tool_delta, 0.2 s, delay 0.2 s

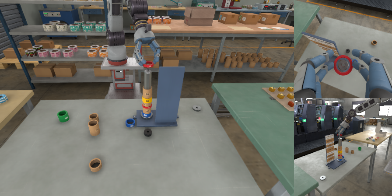R 16 286 708, 23 81 -55, -92 0 -39, 45, tips 18 -31 146, 18 30 147, -18 32 147, -18 -32 147. Base. Camera 1368, 1 57 82, 100 -2 0

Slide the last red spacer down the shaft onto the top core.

R478499529500503500501t500500500i500501500m500487497r500512498 B500500500
